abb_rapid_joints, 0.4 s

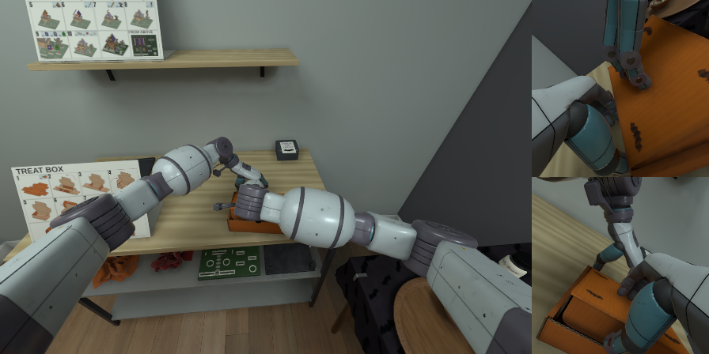R joints 63 26 -76 109 10 -89 80, 662 39 108, 20 -2 -98, 98 -8 20, 72, tips 21 12 153, 30 102 155, 6 106 155. L joints 71 23 -67 59 95 -67 -66, 789 56 48, 0 1 -100, -2 100 1, 61, tips 22 -17 153, 30 -98 154, 6 -98 154. Torso joints 556. Base. Camera 129 -1 706, 76 -1 -65, -1 -100 0
T_ROB_R: MoveAbsJ [63.2,26.3,-76.4,109.4,10.1,-88.6,79.7], vmax, fine, tool0;
T_ROB_R: g_MoveTo 71.6;
T_ROB_R: Set_thumb [21.2,12.0,153.1];
T_ROB_R: Set_index [29.6,102.1,154.7];
T_ROB_R: Set_middle [6.2,105.9,154.5];
T_ROB_L: MoveAbsJ [70.8,23.5,-66.6,59.2,94.9,-67.3,-65.5], vmax, fine, tool0;
T_ROB_L: g_MoveTo 60.9;
T_ROB_L: Set_thumb [21.6,-16.8,153.5];
T_ROB_L: Set_index [29.8,-98.4,154.2];
T_ROB_L: Set_middle [6.3,-97.8,154.2];
Set_torso [556.3];
Set_base [0.0,0.0,0.0];

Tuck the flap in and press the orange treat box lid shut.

T_ROB_R: MoveAbsJ [63.2,26.0,-75.9,109.7,12.2,-89.3,78.9], vmax, fine, tool0;
T_ROB_R: g_MoveTo 85.4;
T_ROB_R: Set_thumb [21.2,2.0,153.1];
T_ROB_R: Set_index [29.5,114.3,154.7];
T_ROB_R: Set_middle [6.1,114.5,154.6];
T_ROB_L: MoveAbsJ [70.9,23.7,-66.6,59.6,94.8,-67.2,-65.2], vmax, fine, tool0;
T_ROB_L: g_MoveTo 59.5;
T_ROB_L: Set_thumb [22.6,-18.7,153.5];
T_ROB_L: Set_index [29.8,-98.5,154.3];
T_ROB_L: Set_middle [6.3,-97.4,154.3];
Set_base [0.1,0.0,0.0];
